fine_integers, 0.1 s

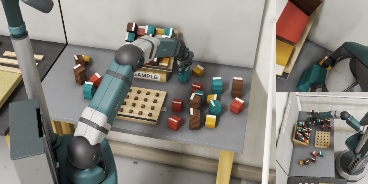R 582 495 73, -3 4 -100, 79 61 0, 21, tips 16 21 124, 15 71 125, 6 44 66. Base. Camera 52 -913 1270, 16 73 -66, 97 -25 -4
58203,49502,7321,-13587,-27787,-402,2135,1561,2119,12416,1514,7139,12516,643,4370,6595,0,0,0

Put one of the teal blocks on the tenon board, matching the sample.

53651,47297,9298,-12946,-28332,-216,655,1642,3714,12043,1696,5621,12127,644,4470,6395,-2,0,0
